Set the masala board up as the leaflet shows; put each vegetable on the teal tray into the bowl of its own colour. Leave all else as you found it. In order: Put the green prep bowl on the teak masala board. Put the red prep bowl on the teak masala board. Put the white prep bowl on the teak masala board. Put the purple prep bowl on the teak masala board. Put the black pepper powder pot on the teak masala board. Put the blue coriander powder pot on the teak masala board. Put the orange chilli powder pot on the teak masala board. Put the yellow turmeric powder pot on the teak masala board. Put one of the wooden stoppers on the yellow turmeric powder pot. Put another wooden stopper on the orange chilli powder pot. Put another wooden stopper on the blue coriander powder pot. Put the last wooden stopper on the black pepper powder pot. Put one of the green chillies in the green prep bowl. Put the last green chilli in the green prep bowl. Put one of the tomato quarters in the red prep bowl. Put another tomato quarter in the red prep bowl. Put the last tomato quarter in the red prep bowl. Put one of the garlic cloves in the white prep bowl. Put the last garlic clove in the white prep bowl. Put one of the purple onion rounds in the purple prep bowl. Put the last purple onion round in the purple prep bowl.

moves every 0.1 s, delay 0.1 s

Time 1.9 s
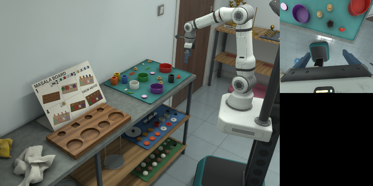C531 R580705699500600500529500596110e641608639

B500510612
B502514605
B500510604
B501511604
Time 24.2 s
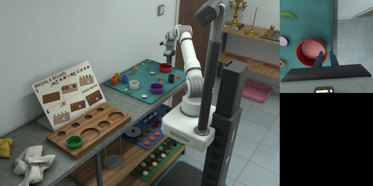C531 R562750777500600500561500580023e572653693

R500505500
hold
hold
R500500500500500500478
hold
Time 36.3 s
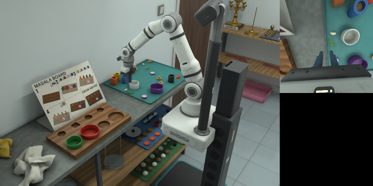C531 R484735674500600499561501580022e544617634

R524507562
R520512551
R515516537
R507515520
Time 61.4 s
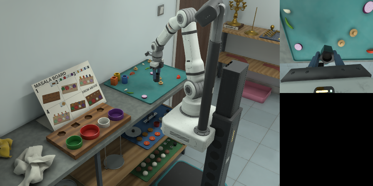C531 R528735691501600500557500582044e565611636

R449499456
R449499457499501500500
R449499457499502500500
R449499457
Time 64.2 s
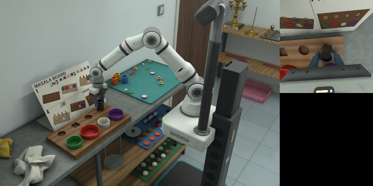C531 R439742615500600500562500579044e516631611

R500504500
R500504500
R500505500
R501505500
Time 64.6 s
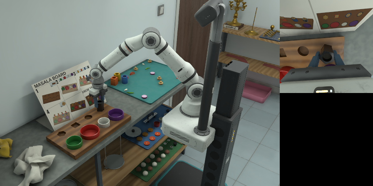C531 R439744615500600500562500579044e515631611

R501505500
R500504500
R500504500
R500504500
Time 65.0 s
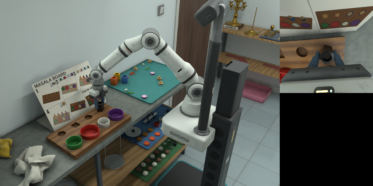C531 R439746615500600500562500579044e514632611

R500505500
R500505500
R500505500
R501503500
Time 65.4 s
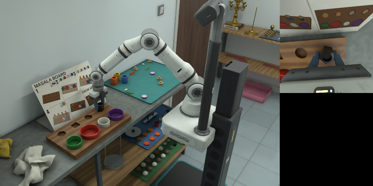C531 R439748615500600500562500579044e513633611

hold
R500500500
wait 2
R500500500500500500514
hold
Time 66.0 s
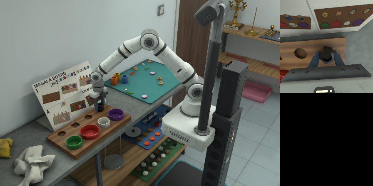C531 R439749615500600500562500579044e513634611

hold
hold
hold
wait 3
R500494500
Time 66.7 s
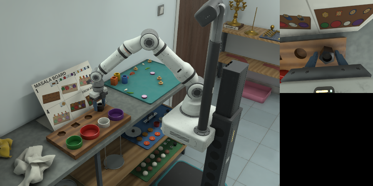C531 R439749615500600500562500579058e513634611

R500488500
R501482500
R501479501500500500503
R503478510
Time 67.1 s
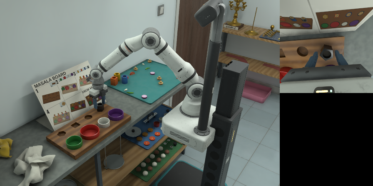C531 R439743615500600500562500579058e515632611

R508479522
R513482538
R518486551
R520490558
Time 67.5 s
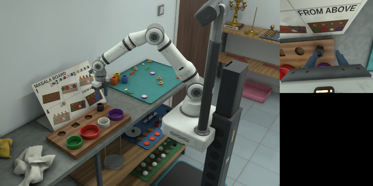C531 R443735627500600500562500579061e520627615

R521493561
R521496561
R521498561
R521498561
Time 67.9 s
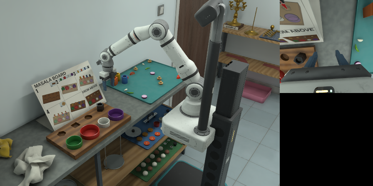C531 R452732653500600499562500579061e526625626

R521498561
R521498561
R521499561
R520499561
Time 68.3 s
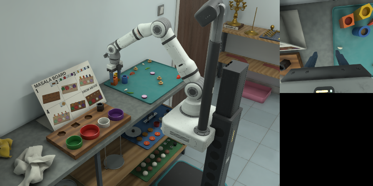C531 R461732679500600499562500579061e530625637

R520501561
R521504559
R519508555
R515512543
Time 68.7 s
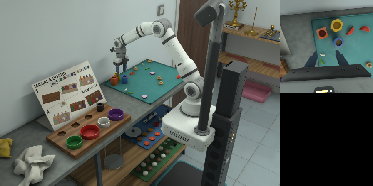C531 R470733704500600499562500579061e532630649

R510515530
R505513515
R502509505
R500505500
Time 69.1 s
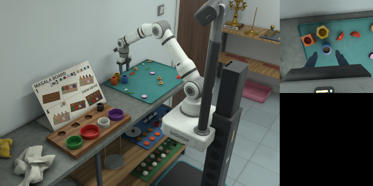C531 R473738715500600500562500579061e532635658

hold
hold
hold
hold
R500509500
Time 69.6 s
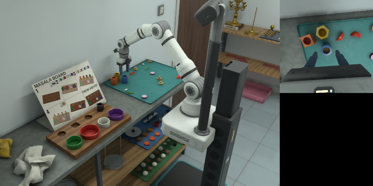C531 R473739715500600500562500579061e531636658

R500519500500500501500
R500524500
R500522500
R500518500
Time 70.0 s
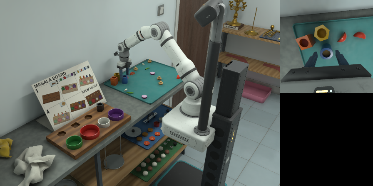C531 R473747715500600500562500579061e530638660

R500512500
R500505500
hold
R500500500
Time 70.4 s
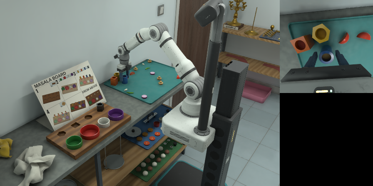C531 R473751715499600500562500579061e529640661

R500500500500500500474
hold
hold
hold
hold
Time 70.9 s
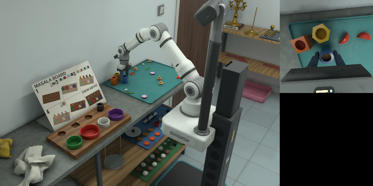C531 R473751715499600500562500579045e529640661

hold
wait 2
R500494500
R500487499
R499481493
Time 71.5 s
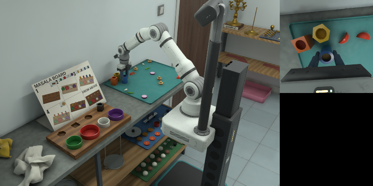C531 R473750715500600500562500579045e529640661

R496478483
R492478466
R488479450
R486482440
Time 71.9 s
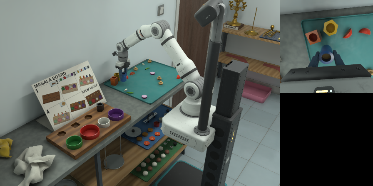C531 R471741705499600500562500579045e530634655

R485485437
R484488436
R483490435
R481490435
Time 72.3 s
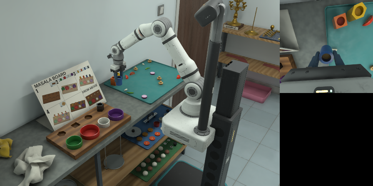C531 R464735679500600501562500579045e531626640

R479490436
R477490438
R475490438
R472490439
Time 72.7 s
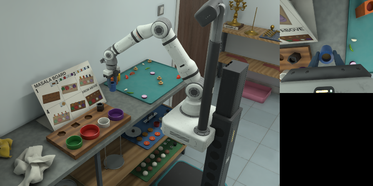C531 R455731652500600501562500579045e530623627

R471490440
R468490441
R467491442
R466494442
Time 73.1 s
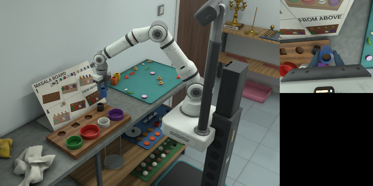C531 R442727626500600500562500579045e525624617

R466500443
R467512447
R471523453
R480531468
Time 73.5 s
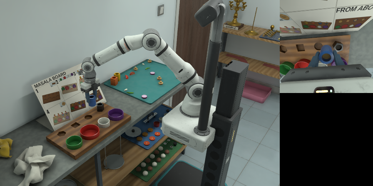C531 R428729603500600500562500579045e515632607

R490532484
R496524495
R499514499
R500505500
